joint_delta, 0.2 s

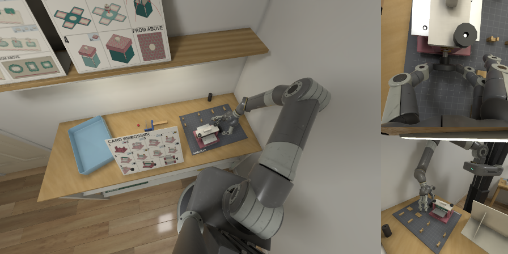R joints 13 67 23 91 -13 47 -56, 554 133 60, -26 35 -90, 73 68 5, 49, tips 0 -38 175, 30 97 176, 0 34 177, -30 94 176. Torso joints 928. Base. Head 20 61. Camera 1 180 979, 46 17 -87, 35 -94 0

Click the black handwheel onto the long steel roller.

R499499500502500497502485t500519495i500500500m500471491r500501500 B500500500
